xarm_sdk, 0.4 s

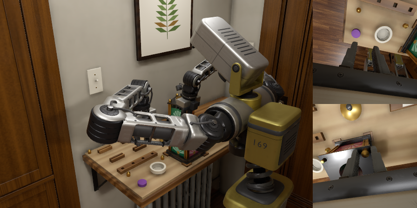R 355 -72 150, 15 -1 -99, -5 -100 0, 26. L 320 231 184, 0 0 -100, -5 -100 0, 32. Base. Camera -369 841 702, 66 -66 -37, -71 -70 -2
right.set_servo_cartesian([354.7, -71.9, 150.1, 180.0, -8.5, -2.9])
right.set_gripper_position(200)
left.set_servo_cartesian([320.3, 230.5, 184.0, 179.9, -0.1, -2.6])
left.set_gripper_position(248)
base.move(0.0, 0.0, 0.0)

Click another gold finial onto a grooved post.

right.set_servo_cartesian([352.3, -89.6, 179.2, 180.0, -7.7, -3.1])
left.set_servo_cartesian([326.5, 205.7, 184.0, 179.6, 1.4, 16.4])
base.move(-0.2, 0.0, 0.0)
